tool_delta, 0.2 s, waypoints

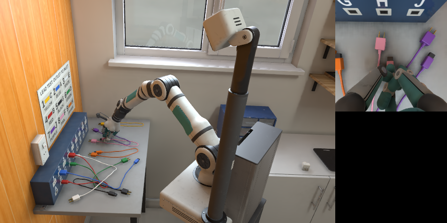R -331 925 1334, -50 87 -1, 69 41 60, 22, tips 0 24 109, -23 9 81, 14 20 146, 4 -8 128, -23 -7 146. Base. Camera 944, 3 48 88, 100 -5 0

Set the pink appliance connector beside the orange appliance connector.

R500501501500500500507t500504491i503498512m500500500r505496493l500500500 B500500500
